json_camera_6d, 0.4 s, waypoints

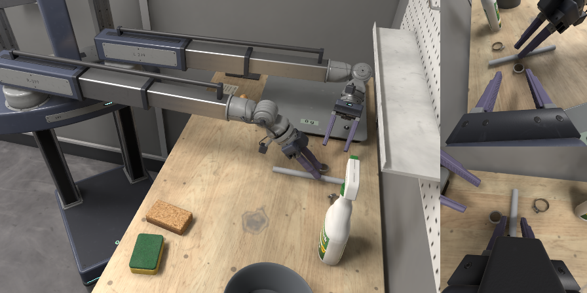R 285 69 1095, 68 66 33, -27 64 -72, 31. L 353 -5 1136, -36 92 -14, -89 -30 35, 53. Camera 816, -1 -75 -66
{"right": {"position": [0.285, 0.069, 1.095], "rotation": [0.684, -0.396, -0.612, -0.274, 0.638, -0.720], "gripper": 0.031}, "left": {"position": [0.353, -0.005, 1.136], "rotation": [-0.278, -0.252, -0.927, -0.889, -0.299, 0.348], "gripper": 0.053}}

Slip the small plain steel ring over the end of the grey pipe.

{"right": {"position": [0.286, 0.085, 1.107], "rotation": [0.766, -0.308, -0.565, -0.274, 0.638, -0.719], "gripper": 0.032}, "left": {"position": [0.353, -0.007, 1.137], "rotation": [-0.277, -0.252, -0.927, -0.889, -0.300, 0.347], "gripper": 0.053}}
